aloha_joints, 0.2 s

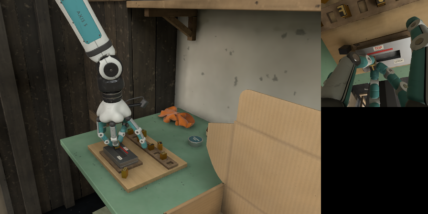R joints -10 45 108 8 23 142, 558 107 71, 5 7 -100, -75 -66 -8, 11, tips 0 -13 146, 89 -29 145, 6 9 145, -10 13 147, -89 -29 145. Torso joints 781. Camera 493 -635 478, 25 90 -36, 96 -27 2
[-0.183, 0.793, 1.891, 0.147, 0.399, 2.471, 0.07, 0.000, -0.013, 0.146, 0.089, -0.029, 0.145, 0.006, 0.009, 0.145, -0.010, 0.013, 0.147, -0.089, -0.029, 0.145, 0.781]

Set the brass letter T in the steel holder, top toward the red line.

[-0.181, 0.797, 1.896, 0.156, 0.389, 2.460, 0.00, -0.001, -0.002, 0.140, 0.089, -0.028, 0.145, 0.002, 0.008, 0.143, -0.001, -0.001, 0.137, -0.089, -0.029, 0.145, 0.781]
